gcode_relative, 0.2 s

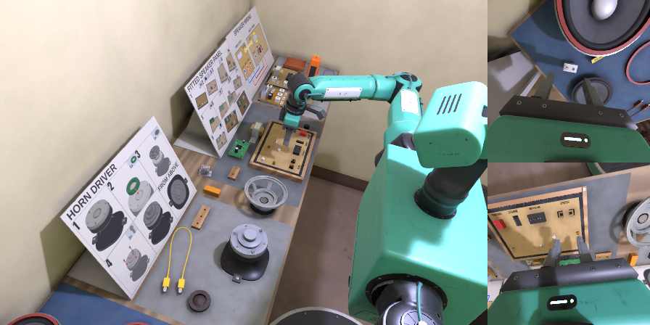R 393 -473 134, 0 0 -100, -2 100 0, 32. L 686 500 94, 1 -1 -100, -69 -73 0, 58. Base. Camera 322 599 950, 15 -73 -67, -95 -30 12

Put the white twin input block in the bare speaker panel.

T1 G91 G1 X0.1 Y-0.4 Z-0.3
T2 G91 G1 X-1.0 Y-2.2 Z-15.6 A-3.7 B-4.1 C-0.4 S58.4
